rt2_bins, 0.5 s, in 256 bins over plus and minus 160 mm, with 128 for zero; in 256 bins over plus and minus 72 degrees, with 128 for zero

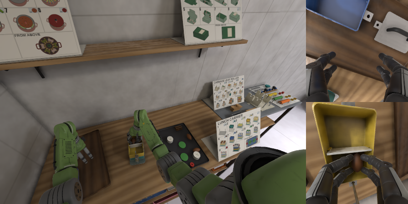R 591 -41 941, 4 27 -96, 13 95 28, 15, tips 19 -15 147, 18 16 147, -18 17 147, -18 -17 147. L 594 284 951, 0 0 -100, 86 52 0, 105, tips 18 61 147, 18 -60 147, -18 -61 147, -18 61 147. Base. Camera 116 -27 1689, 72 -25 -65, -32 -95 0

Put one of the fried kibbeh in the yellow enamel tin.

0 128 128 128 128 128 128 205 128 122 129 128 134 129 128 134 129 128 122 129 128 128 128 128 128 128 42 128 128 128 128 128 128 128 128 128 128 128 128 128 128 128
